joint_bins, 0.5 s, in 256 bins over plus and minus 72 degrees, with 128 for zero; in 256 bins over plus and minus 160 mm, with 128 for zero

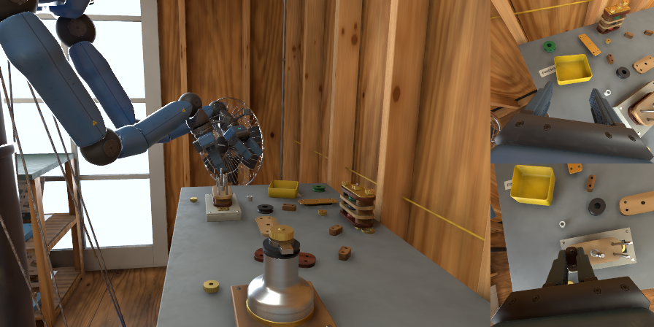R joints -44 23 91 -18 -95 -140, 520 117 982, 42 -1 -91, -1 -100 1, 21. L joints 20 20 89 38 -82 126, 652 281 997, 58 -43 -69, -61 -79 -2, 70. Torso joints 747. Base. Camera 445 -1023 1227, 13 97 -20, 99 -13 0

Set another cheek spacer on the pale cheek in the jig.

128 125 119 128 139 131 30 128 128 128 128 128 128 189 128 128 128 128
